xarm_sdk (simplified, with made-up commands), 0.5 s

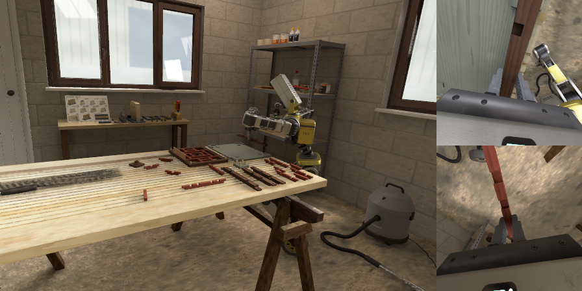R 180 -440 862, 0 0 -100, 97 24 0, 13. L 329 61 849, 0 0 -100, -70 -71 0, 28. Base. Camera 84 2100 1312, 23 -94 -25, -97 -25 6
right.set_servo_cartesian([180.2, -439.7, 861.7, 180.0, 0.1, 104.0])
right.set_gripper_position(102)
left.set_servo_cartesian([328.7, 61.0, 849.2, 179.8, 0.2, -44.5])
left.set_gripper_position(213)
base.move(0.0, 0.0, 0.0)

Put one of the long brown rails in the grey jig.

right.set_servo_cartesian([180.1, -439.7, 861.8, 180.0, 0.1, 104.0])
right.set_gripper_position(0)
left.set_servo_cartesian([320.5, 52.8, 815.7, 179.7, 0.1, -44.5])
left.set_gripper_position(0)
base.move(0.1, 0.0, 0.0)
